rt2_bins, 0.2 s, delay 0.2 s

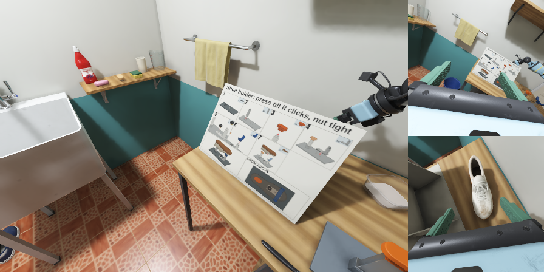R 590 -471 183, 52 24 -82, 40 -92 -1, 105. L 404 338 293, 76 -65 -7, -61 -74 26, 110. Base. Camera 217 -7 465, 77 -7 -64, -8 -100 0

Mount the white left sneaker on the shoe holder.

0 134 129 121 128 128 128 22 128 128 128 128 128 128 0 128 128 128
